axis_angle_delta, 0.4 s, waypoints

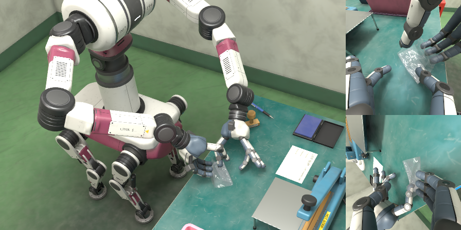R 677 -268 69, 54 34 -77, -65 -41 -64, 55, tips 0 -37 145, 23 35 147, 0 35 147, -23 35 146. L 704 -221 30, 24 -77 -59, -97 -23 -9, 53, tips 0 36 145, 23 -98 133, 0 -35 147, -23 -102 130. Camera 1226 -1113 1268, -46 56 -69, 83 54 -12

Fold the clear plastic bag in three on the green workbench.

right position: 0.3 0.3 0.4; rotation: -0.01 0.00 1.00 2.1; gripper: 5.4; thumb: 0.0 0.0 0.0; index: 0.0 -0.1 0.0; middle: 0.0 -0.1 0.0; ring: 0.0 0.0 0.0
left rotation: -0.24 0.02 -0.97 0.1; gripper: 5.3; thumb: 0.0 0.0 0.0; index: 0.0 -0.5 -0.5; middle: 0.0 -0.1 0.0; ring: 0.0 -0.2 -0.1
